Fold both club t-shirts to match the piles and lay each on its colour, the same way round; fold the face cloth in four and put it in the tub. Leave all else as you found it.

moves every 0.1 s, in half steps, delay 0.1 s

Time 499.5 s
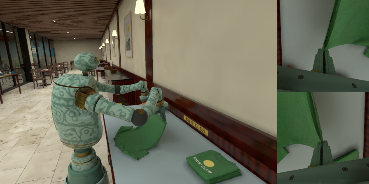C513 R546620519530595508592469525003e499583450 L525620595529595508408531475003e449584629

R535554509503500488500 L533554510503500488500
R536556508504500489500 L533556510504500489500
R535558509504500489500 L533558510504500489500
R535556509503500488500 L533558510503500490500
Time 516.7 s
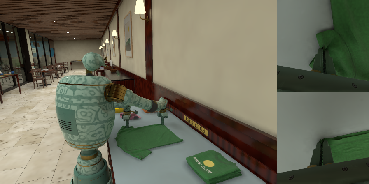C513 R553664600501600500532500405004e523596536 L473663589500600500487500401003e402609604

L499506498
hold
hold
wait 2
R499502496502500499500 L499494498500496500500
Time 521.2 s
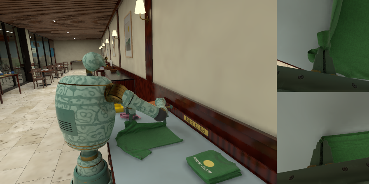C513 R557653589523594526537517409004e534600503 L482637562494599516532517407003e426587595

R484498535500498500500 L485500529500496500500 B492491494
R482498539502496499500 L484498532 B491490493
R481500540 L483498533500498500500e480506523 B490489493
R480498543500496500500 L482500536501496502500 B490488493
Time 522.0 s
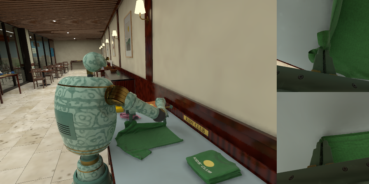C513 R557653589522594526537516408004e532601504 L482637562494599516532517407003e424587594

R477498548500496500500 L481500537 B489487492
R480500546500496500500 L482500539500496500500e473506521 B489488492
R479498544 L482498536e475506520 B490488492
R480498543502498499500 L481498535500498500500e475504520 B490488493
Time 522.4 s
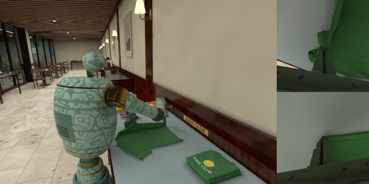C513 R557653589522594526537516409004e530600504 L481637562494599516532517407003e423587592

R482498542500496500500 L484500535501498502500 B490489494
R484498538 L486500531501496502500 B491490494
R483498533 L486498528502496499500 B492491494
R486498531502498499500 L487498525 B493492494
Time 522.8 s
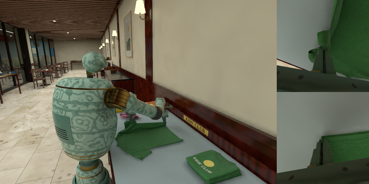C513 R556653589522594526537516409004e527597504 L481637562494599516532517407003e422588590

R490498526 L490500520 B494493495
R490498523500498500500 L491500517500498500500 B495494496
R491498517 L493498513 B496495498
R493498513 L493498510 B497496498
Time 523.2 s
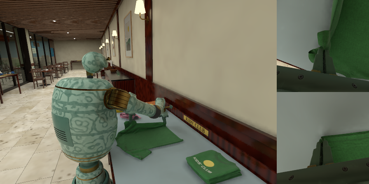C513 R557653589522594526537516409004e525595505 L481637562494598516532517407003e421588588

hold
R500500503 L498500501
hold
R498498501
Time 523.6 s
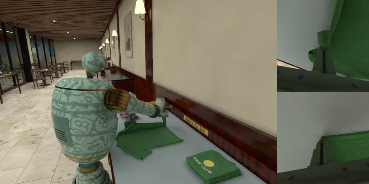C513 R557653589522594526537517408004e524594505 L481637562494598516532517407003e421588588

hold
hold
hold
R502498496 L504500492502498499500
R504496492503500500500 L508500481503494500500
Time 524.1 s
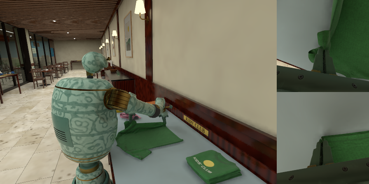C513 R556653589522594526537517409004e524594506 L481637562494598516532517407003e421588588

R506496488 L512498473503492500500
R506498485503498500500 L514500469504492499500
R505498486503498500500 L516502468504490499500
R505498486506498501500 L518502464504488499500
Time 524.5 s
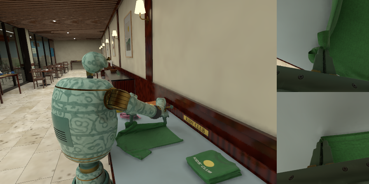C513 R558652587522594528537518409004e526595502 L484637557494598518537519409003e425586585

R505500484506498501500 L517504459506488498500
R505504481506498501500 L514510456506486498500
R505504484504498502500 L513518457506486498500
R505508484505498504500 L514524459506486498500e528514461
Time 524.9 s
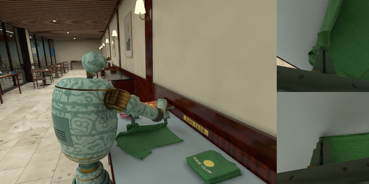C513 R559653584521592531538522410004e529598497 L487638549493597522545523414003e432585580

R505510484507498502500 L512530460506486498500
R503512485507498502500 L511534461508484497500
R505512486506498501500 L510536467508484497500
R504512489506498501500 L509536473508486497500
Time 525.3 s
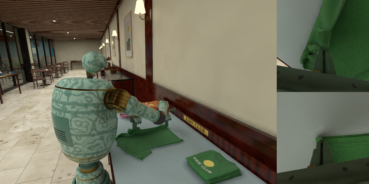C513 R560655581519592535539526412004e531601491 L490645540491596525555526420003e437588571

R501514492504498502500 L509538478506486498500
R502514493504498502500 L504538482506486498500
R502512496504500502500 L501534489508488497500
R499512496504498502500 L501532492505490496500
